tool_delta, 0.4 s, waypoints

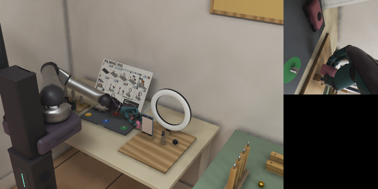R -5 978 1462, 55 59 -59, 73 0 68, 21, tips 15 29 124, 23 65 125, 6 65 125, -10 42 56, -22 41 51. Base. Camera 1781, 1 47 88, 100 -2 0

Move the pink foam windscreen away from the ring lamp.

R482423522507500505485t501514496i499493498m500495498r500499500l500500500 B500500500
